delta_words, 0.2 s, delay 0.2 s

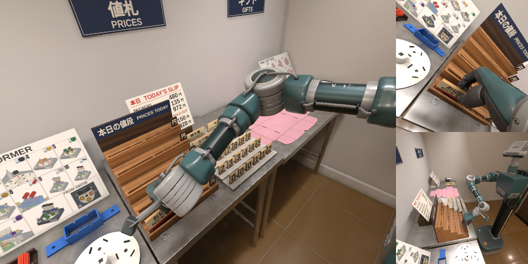R -142 461 324, -1 99 12, -64 -10 76, 3, tips 15 38 124, 24 56 125, 6 57 125, -10 43 56, -22 42 51. Base. Camera 519, -5 54 84, 100 9 0

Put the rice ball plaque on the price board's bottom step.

R left 1 down 2 away 3 cw 1 close 3t502515494i498492497m500493496r500500500l501500500 B500500500
